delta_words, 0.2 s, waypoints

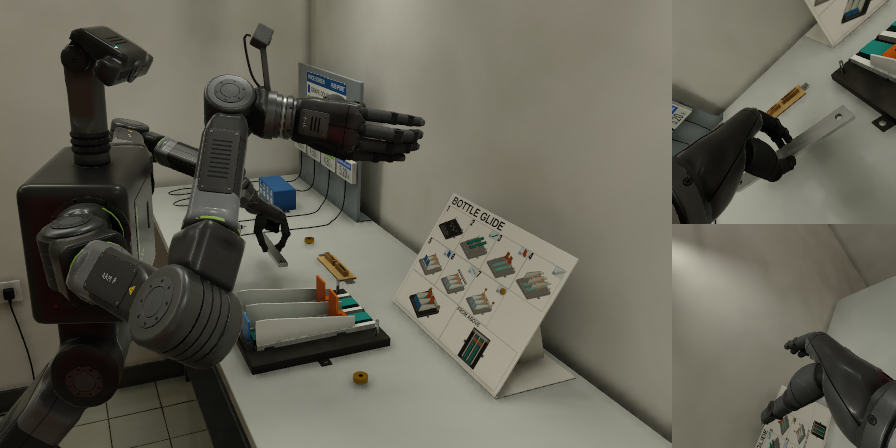R 74 174 913, 75 11 65, 64 8 -76, 96, tips 15 -12 123, 21 106 124, 4 106 125, -13 107 122, -28 104 102. L -156 634 1531, 0 100 0, -95 0 -33, 18, tips 15 -30 124, 24 -63 125, 6 -63 126, -10 -42 56, -22 -42 51. Base. Camera 721, 1 35 94, 100 -2 0

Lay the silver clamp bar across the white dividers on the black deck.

R right 0 L right 33 up 23 near 36 tipaway 0 close 15t503472489i498514495m499515494r500500500l500500500 B500500500
